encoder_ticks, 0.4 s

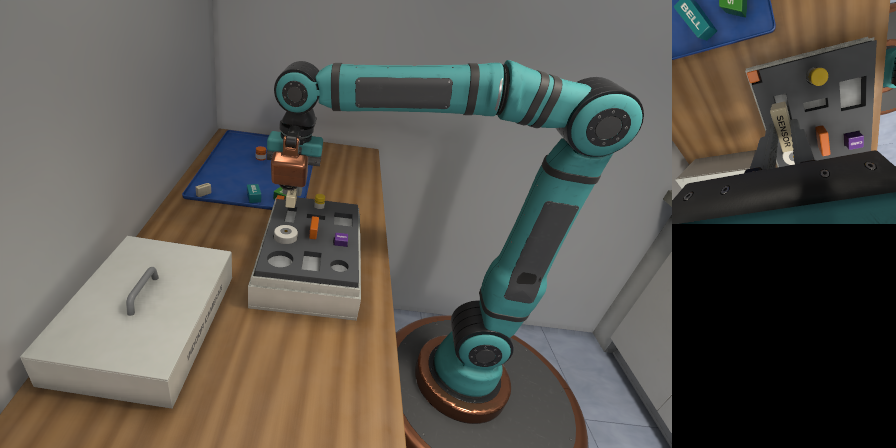R joints -8 -7 105 0 82 -95, 579 75 979, 0 0 -100, -97 -22 0, 19. Base. Camera 322 850 1442, 16 -82 -55, -96 -26 12
1954,1967,3243,2048,2980,970,19,0,0,2048

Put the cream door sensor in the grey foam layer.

1956,1969,3257,2048,2965,969,13,0,0,2048
